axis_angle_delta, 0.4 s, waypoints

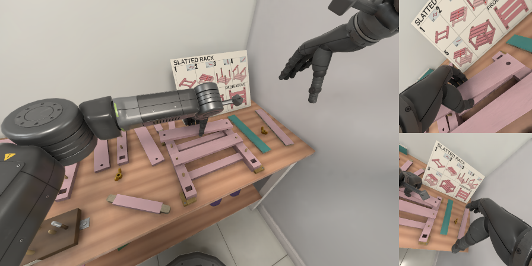R 467 -329 1088, 0 0 -100, 100 0 0, 96, tips 15 -12 123, 21 106 124, 4 106 125, -13 107 122, -28 104 102. L 575 -94 864, 0 1 -100, -99 -13 0, 44, tips 15 -17 124, 21 -77 126, 4 -77 125, -12 -77 121, -27 -73 110. Base. Camera 165 -18 1262, 69 -14 -71, -17 -99 3

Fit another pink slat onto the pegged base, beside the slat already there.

right position: 0.0 0.1 0.0
left position: -0.2 -1.8 -1.1; rotation: 0.02 -0.04 1.00 4.6; gripper: 3.0; thumb: 0.0 -2.4 -0.6; index: 0.0 1.3 -0.2; middle: 0.0 0.7 -0.1; ring: 0.0 0.3 -0.1; little: 0.0 0.0 0.0
base: 0.0 0.0 0.0
